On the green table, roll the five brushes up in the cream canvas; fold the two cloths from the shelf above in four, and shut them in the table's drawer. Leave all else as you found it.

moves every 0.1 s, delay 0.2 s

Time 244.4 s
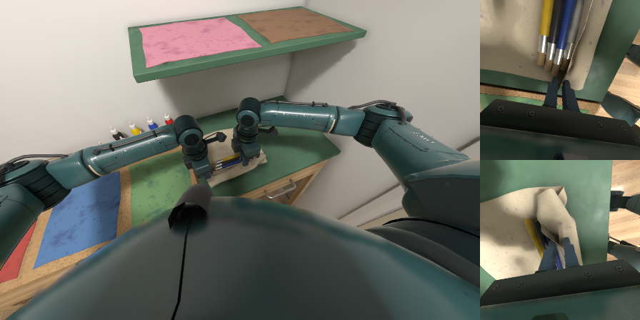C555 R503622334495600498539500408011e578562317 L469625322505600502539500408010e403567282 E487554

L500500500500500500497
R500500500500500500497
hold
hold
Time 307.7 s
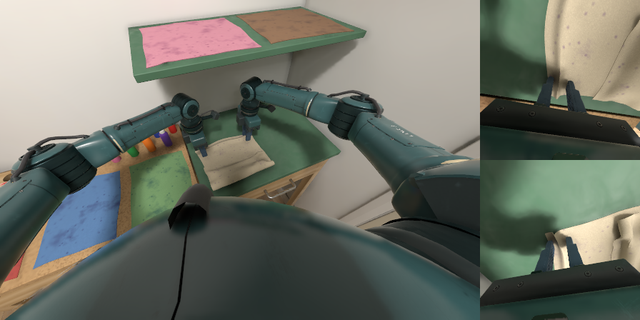C555 R506627370495600498539500408024e564560321 L462627350505600502539500408026e414564290 E487554

L499504500500500500495
R500504500
R500504500499500500495 L499503500499500500495
hold
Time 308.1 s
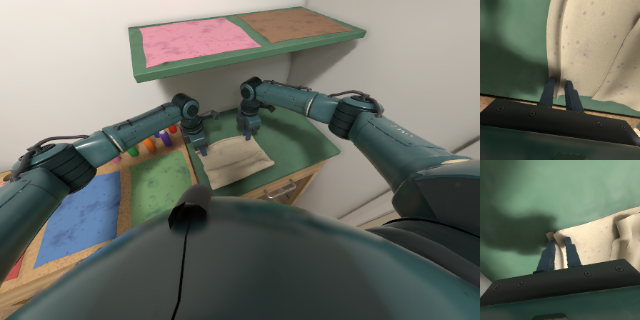C555 R506627370495600498539500408020e564560321 L462627350505600503539500408020e414564290 E487554

L500504500
hold
R501503501500500500495 L500503500500500500495
hold
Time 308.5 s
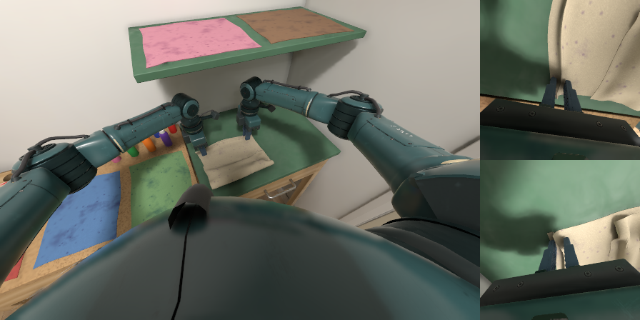C555 R506627370495600498539500408015e563560322 L462627350505600502538500408015e414564290 E487554

R500503500500500500497 L499503500500500500497
hold
R501504500500500500497 L500504500500500500497
hold
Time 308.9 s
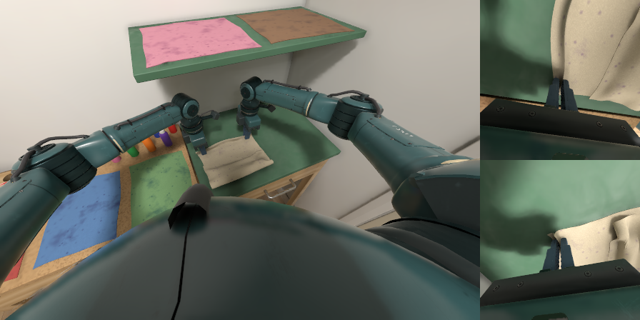C555 R506627370495600498539500408006e564560321 L462627350505600502538500408006e414564290 E487554

R501503500500500500505 L500503499500500500505
hold
R500504500499500500497 L499504500499500500497
hold
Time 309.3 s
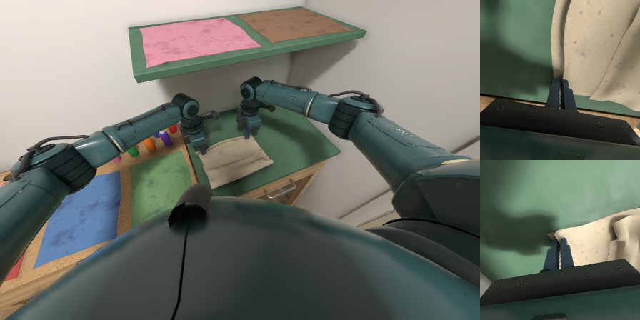C555 R506627370495600498539501408005e564560321 L462627350505600503538501408004e414564289 E487554

L500503500
R500503500
hold
R501503500500500500504 L500504500500499500504
hold
L500503500500500500500
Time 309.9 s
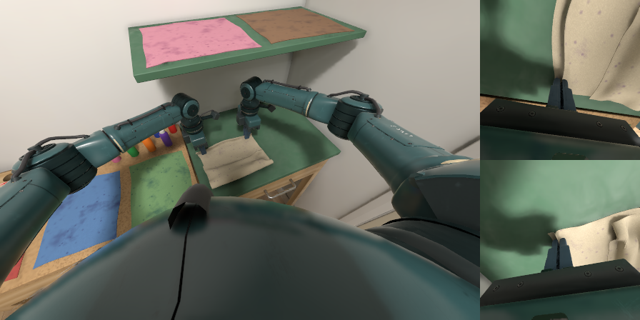C555 R506627370495600498539500408002e564560321 L462627350505600502538500408002e414564290 E487554

R500504500
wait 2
R500503501501500501500 L499502501501500500500
R500502502503500501500 L499501502502500501500
R499500504505500502500 L498500504505499502500
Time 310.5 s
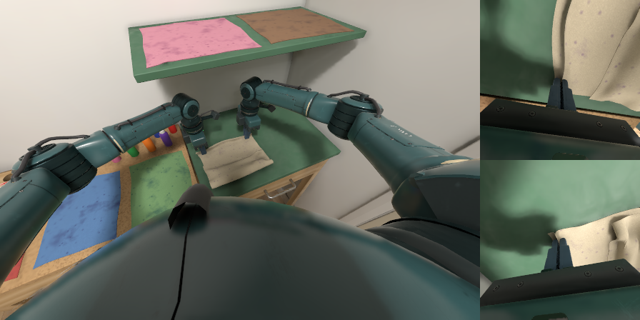C555 R506627370495600498539500408002e564560322 L462627350505600502539500408002e414564290 E487554

R498498506507500503500 L498498506507499503500
R497497509508500504500 L496498508508500503500
R495496511508500504500 L496497510508500504500
R495497512509500504500 L495498512508500504500
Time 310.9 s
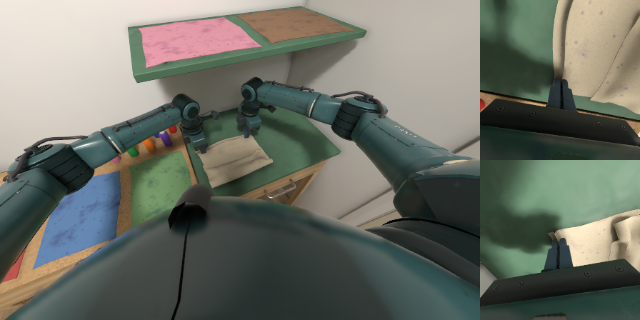C555 R505626371492600505539507408002e566560321 L461627351502600509539507408002e413564289 E487554

R495498514509500504500 L495498514509500503500
R495499514509500504500 L494499514509500503500
R494499514509500504500 L494499513509500504500
R495497512509500503500 L495498512508499504500
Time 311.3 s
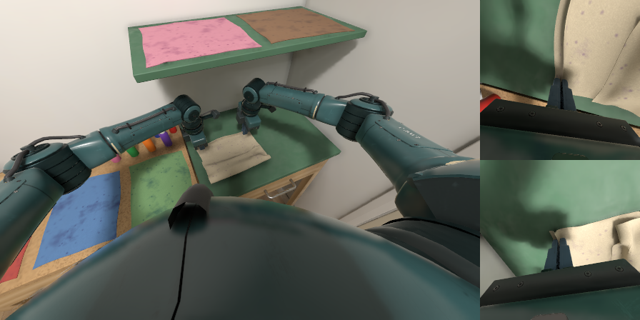C555 R503625377486597518538522410002e569561320 L459625357497597522538522410002e411563289 E487554

R497494509508500503500 L496495510508499503500
R499490504507500503500 L498492506507500503500
R500487500506500503500 L499489501506500503500
R501486497505500502500 L501487498505500503500
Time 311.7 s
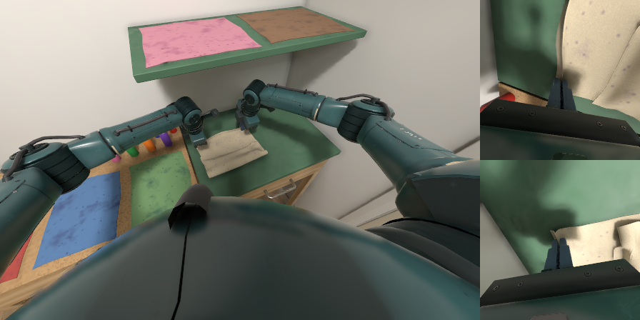C555 R501624381482594529537533413002e570561320 L457624361492594532537532413002e411563289 E487554

R502486495504500502500 L502486496504500502500
R504488493503500501500 L503487494504500501500
R505489491502500501500 L503488492503500501500
R505491489502500501500 L504490490502500501500
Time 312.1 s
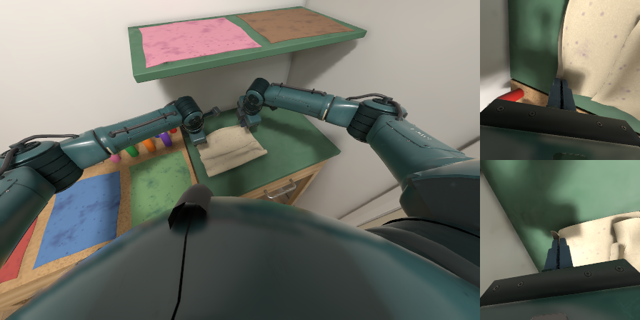C555 R502617380478591536536542417002e577560318 L458618360489591540536541416002e408561288 E487554

R505492488502500501500 L505491489502500501500
R506493487e513494497 L505492489502500501500e496495500
R505492487501500501500 L505492488501500501500
R506492488 L505492488501500501500
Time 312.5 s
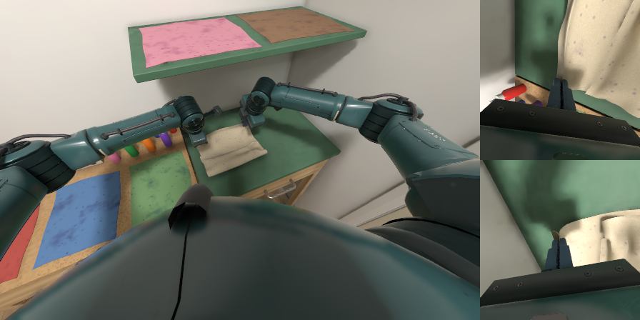C555 R504614376477589539535545418002e581559317 L459614357488590543535544418002e407560287 E487554

R506493487501500500500 L506493488
R506494486 L506494487
R506496485499500499500 L506496486499500500500
R506497485497500499500 L506497486498500499500
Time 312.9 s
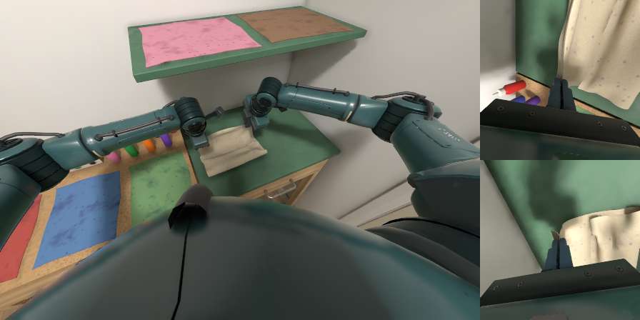C555 R506610370477588540535546419002e588557315 L462611351487589544535546418002e405558287 E487554

R507498485497500499500 L506498485497500499500
R507498485497500499500 L506498485497500499500
R507499485497500499500 L507498485497500499500
R507500485497500499500 L507498485497500499500
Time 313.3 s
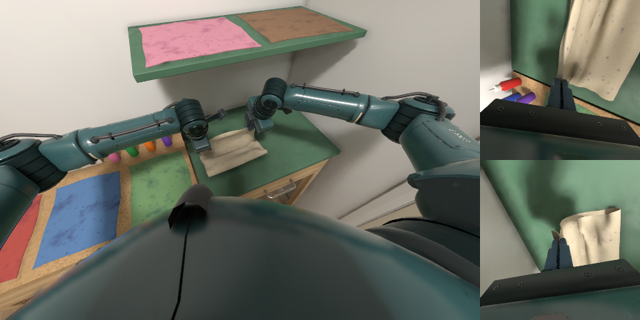C555 R509609364478590538535544417002e590556313 L464609345488590542535544417002e405559287 E487554

R507501485497500498500 L507500485497500499500
R507502485496500498500 L506502485496500498500
R506504484495500498500 L506504485495500498500
R506505484495500498500 L506504485495500498500
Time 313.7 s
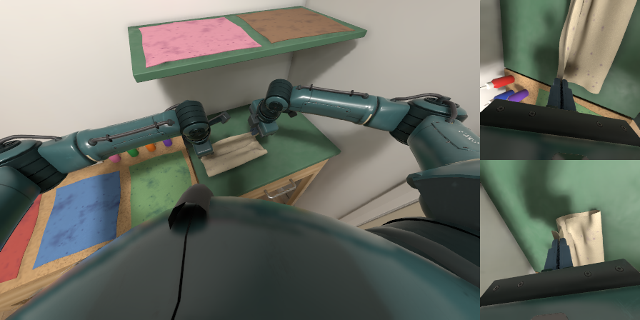C555 R512608358479592534536540415002e593555312 L467609339489592539536540416002e405559287 E487554

R507505484496500498500 L507505485495500498500
R507505485496500498500 L506506485495500498500
R506506486495500498500 L506507486496500498500
R505509487495500498500 L505509488496500498500
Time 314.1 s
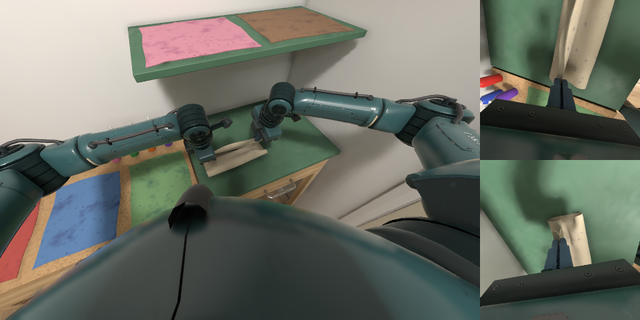C555 R515610351482594528537533413002e596555310 L470610333492594532537533413002e405561286 E487554

R505511489496500498500 L505511489496500499500
R505511490497500498500 L505511490496500499500
R504511491497500499500 L504510491497500499500
R503509493497500499500 L503508493497500499500
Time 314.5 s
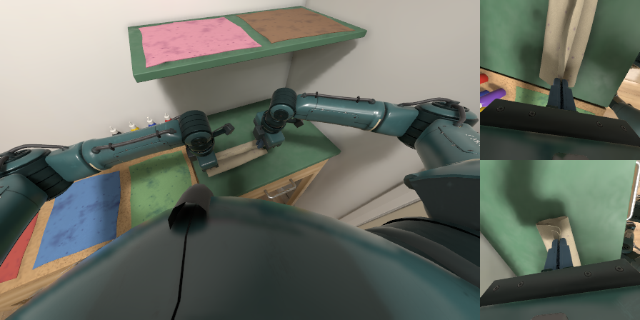C555 R517614345485596522538526411002e597557309 L473615327495596526538526411002e406564285 E487554

R502506495 L502506495498500499500
hold
hold
hold
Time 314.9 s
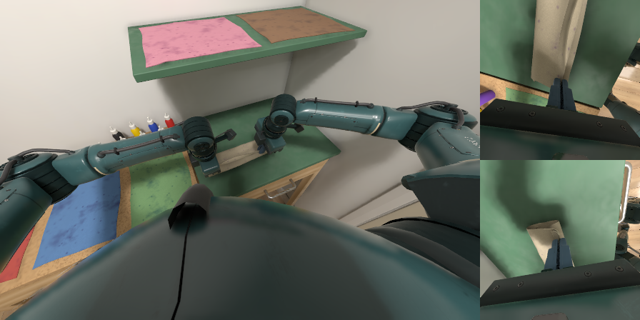C555 R518617342486597519538523410002e597557309 L474618324496597522538522410002e406566285 E487554

R500498501 L499498501501500500500
R499495502502500499500 L499496502
R498491504504501498500 L498492504502500501500
R498489506505502497500 L498488505504500502500e499490504
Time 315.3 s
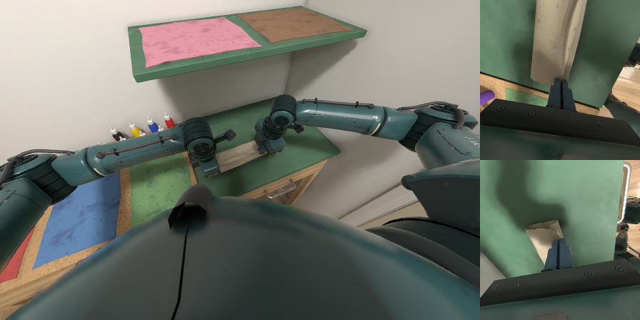C555 R518617343487597520538523411002e597557309 L473617325496597523538523411002e406566285 E487554

R497487507506502497500 L498486506505500502500
R497486506506501497500 L498486506504500502500
R497485506506501497500 L497486506504500502500
R498485507506501497500 L498486506504500502500
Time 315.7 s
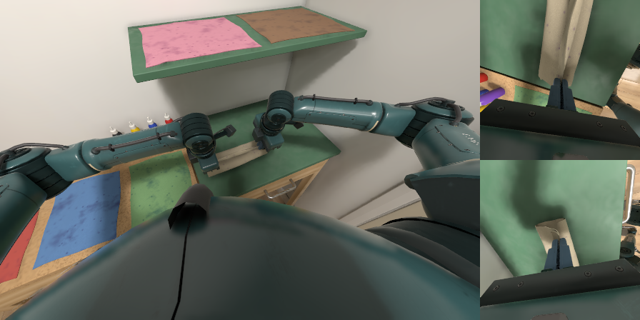C555 R517611345491596528537529412002e595556311 L473612327493595529538529412002e406562286 E487554

R498487505505501498500e495492505 L498487505504500502500
R498488504505501498500 L499488503503500501500
R499490502504501498500 L499491501502500501500
R500491501 L499493500
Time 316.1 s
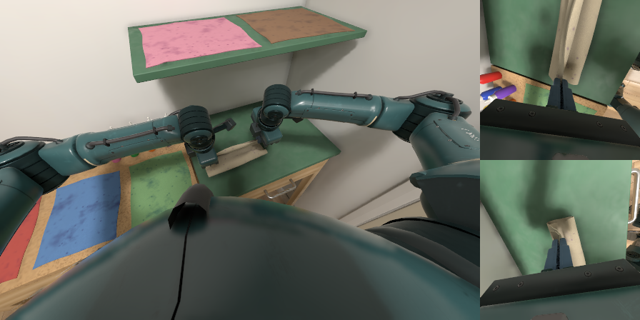C555 R516606347495593535537535414002e593553313 L472606329491594534537535414002e405559287 E487554

R500492500 L500493499
R501492499 L501493498
R501493498501501499500 L501493498501500500500
R501493498 L501493499
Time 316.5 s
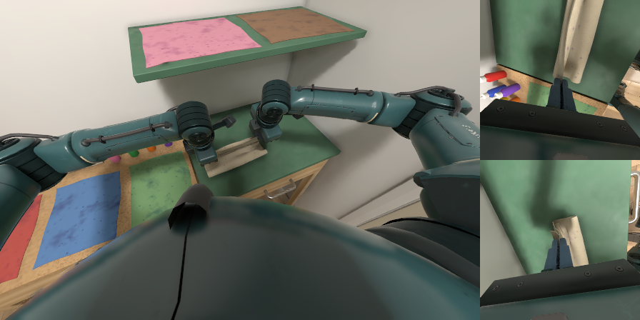C555 R516602347496593537537536414002e593552313 L472603329491593535537536414002e405558288 E487554

R500493498 L500494499
R501493499 L500494498
R501493499 L500494498
R501493499501500499500 L501493499
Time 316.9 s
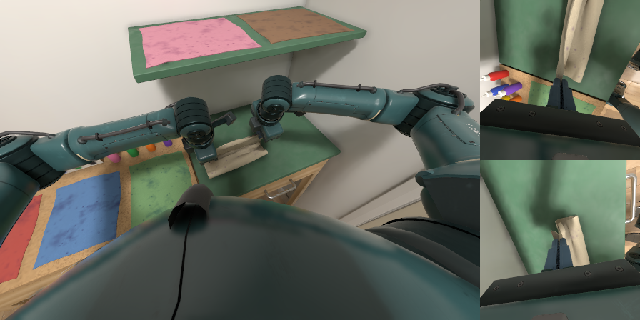C555 R517599347497593538536536414002e593551314 L472601328491593536537537414002e405557288 E487554

R501493499 L501493499
R500493498 L500493499501500501500
R500492498 L500494499
R500493499 L500494499
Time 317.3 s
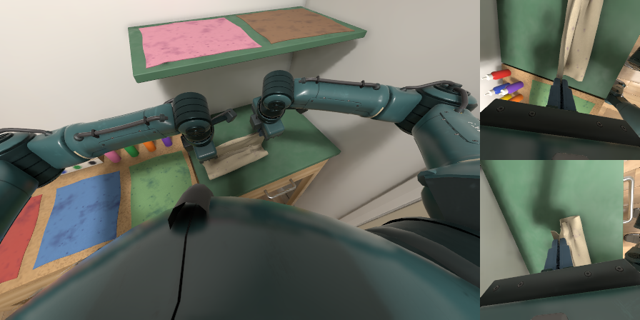C555 R517596346498592539537537414002e593550314 L472598327490593536536537415002e406556288 E487554

R501495500501501500500 L501495499
R501497500 L500497499
L500499499
hold
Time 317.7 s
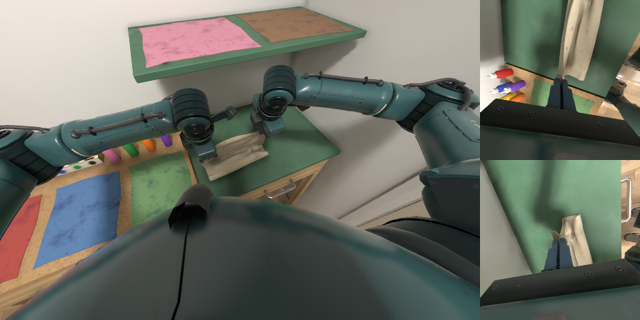C555 R517594346498592539536537414002e593549314 L473596327490593537536538415002e406555289 E487554

hold
R501500498500500498500 L501499498499500500500
R501501496499500497500 L502498496498500499500
R502502493498500496500 L504499493497500499500
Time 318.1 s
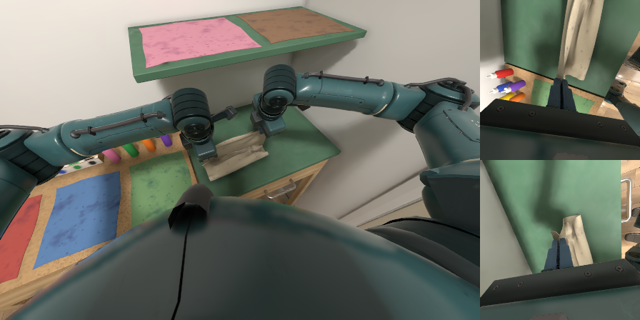C555 R517594346499592539536537414002e592549314 L473595327490593536536537415002e406555289 E487554

R504504490497500496500 L505501490496500499500
R505505488496500497500 L506504488495500498500
R506507486496501498500 L506506487495500498500
R506508486496501498500 L506508487496500498500
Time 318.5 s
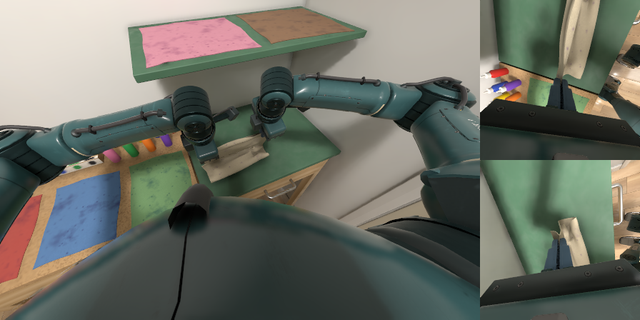C555 R518595342503593536538533413002e591549315 L474595324492594532537533413002e407555289 E487554

R506509487496500498500 L505509487496500498500
R505511488496500498500 L505511489496500498500
R505512489496500498500 L504512490496500499500
R504513490496500498500 L504513491497500499500
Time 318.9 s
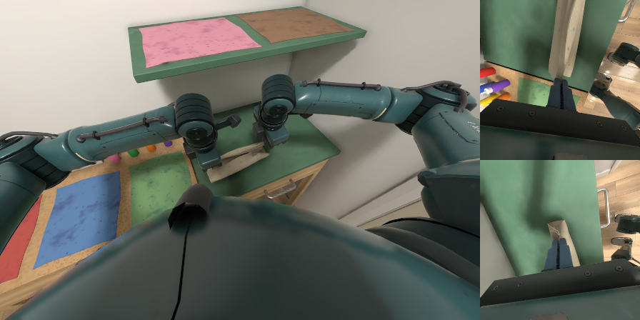C555 R521599336506595530538526411002e593550314 L477600318495597525538525411002e407559288 E487554

R504513491496500499500 L504514492497500498500
R504514492497500499500 L503514492497500498500
R504514492497500499500 L503514492497500499500
R503514492497500499500 L503514492497500499500
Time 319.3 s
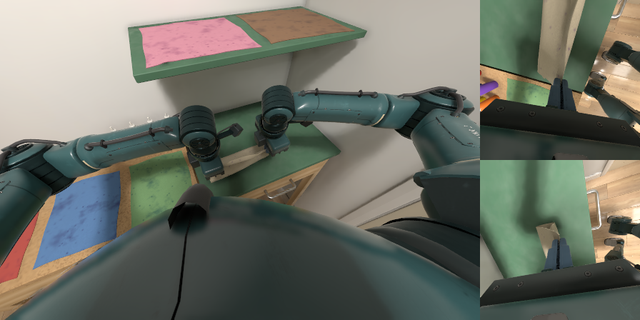C555 R523605332508596525539520410002e593553313 L478605314497598521538520410002e408563287 E487554

R503514493497500499500 L503514494497500499500
R502515494497500499500 L502514495497500499500
R502515495498500499500 L502515495498500499500
R502515496498500499500 L502515496498500499500
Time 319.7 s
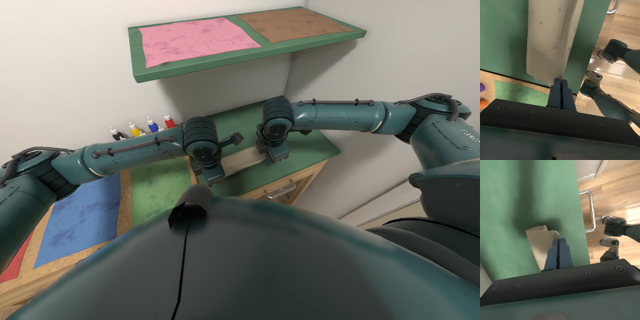C555 R524610329510597522539516409002e594555312 L479611311498598517539517409002e408565286 E487554

R502516496498500499500 L502515496498500499500
R501516497498500499500 L501515497498500499500
R501515497 L501516497498500499500
R501515498e500503499 L501515498
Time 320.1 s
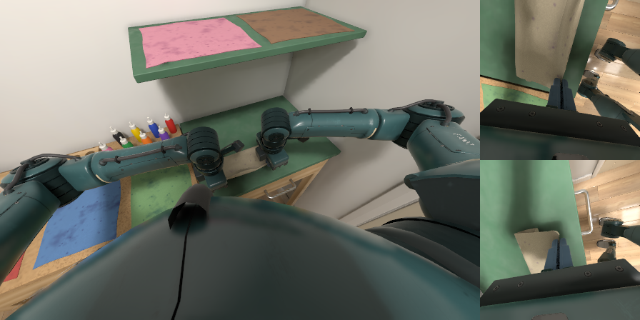C555 R525617328511598519539513409002e593558311 L480618310499599514539513409002e408569284 E487554

R501514499 L501513499
R500510500499500500500 L501510499
R500507499 L500507499
hold
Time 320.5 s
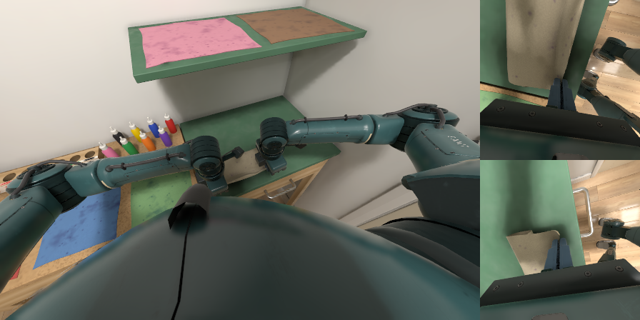C555 R525623327511598518539512409002e593559311 L481623309500599513539512409002e408571283 E487554

R500501500
L500500501
hold
L500500500
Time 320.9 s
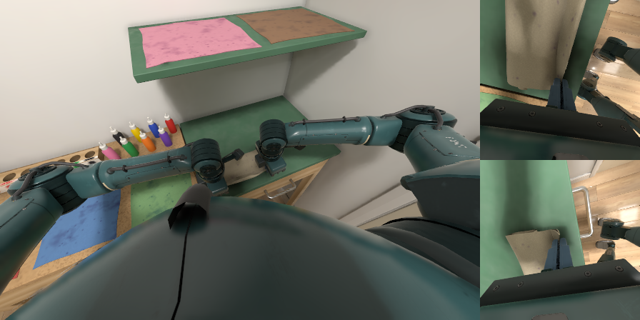C555 R525624327511598517539512409002e593560310 L481624309500599513539512409002e408572282 E487554

R500500500500500500510 L500500500500500500510
R500500500501500500505 L500500500500500500505
R500500500501500500507 L500500500500500500506
R501500499 L501500499
